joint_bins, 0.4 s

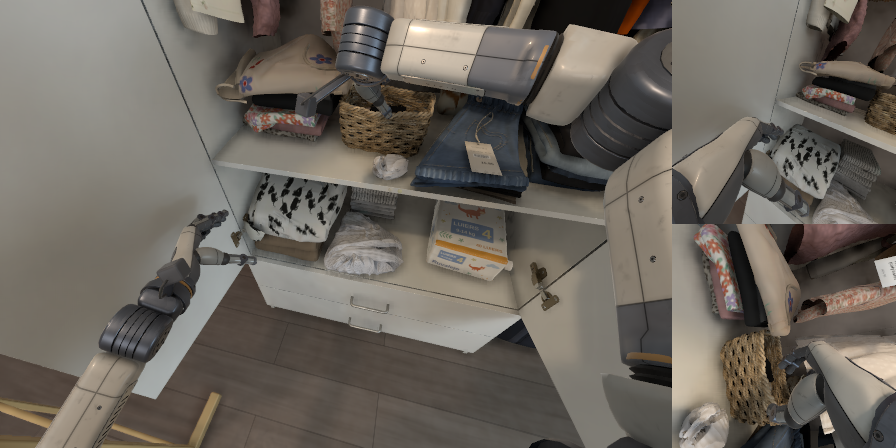R joints 112 23 -104 81 -130 75 -137, 625 -132 1000, 34 -53 -78, 94 24 24, 54, tips 15 12 124, 24 81 126, 7 82 126, -10 41 66, -21 39 59. L joints -15 34 -4 131 8 -35 82, 454 165 818, 58 -61 -53, -80 -53 -27, 96, tips 15 12 123, 21 -106 124, 4 -106 125, -13 -107 122, -28 -104 102. Torso joints 442. Camera 117 -6 1231, 65 -5 -76, -8 -100 0

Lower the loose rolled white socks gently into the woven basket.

126 125 121 162 135 158 142 144 128 128 128 128 128 128 128 128 128 128 128 128 128 128 128 128 128 128 128 128 128 128 255 128 128 128 128 128 128 128 128 128 128 128 128 128 128 128 128
